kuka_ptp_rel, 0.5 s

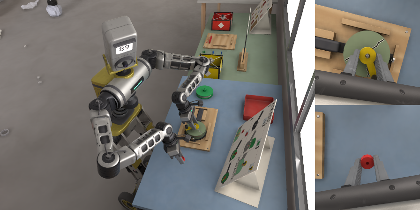R joints 87 50 -99 126 -117 74 -130, 411 -151 81, 33 7 -94, 48 -87 11, 26. L joints 77 29 -92 124 -124 97 105, 379 85 70, 35 11 -93, 21 -98 -4, 34. Torso joints 383. Base. Camera 767 -802 1118, -42 61 -67, 87 48 -11

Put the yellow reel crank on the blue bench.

R: PTP_REL {A1 0.00, A2 -0.06, A3 0.00, A4 -0.02, A5 0.01, A6 0.03, A7 0.03}
R: GRIP(0.0)
L: PTP_REL {A1 2.81, A2 1.76, A3 3.32, A4 1.07, A5 4.39, A6 1.77, A7 -1.98}
L: GRIP(23.5)
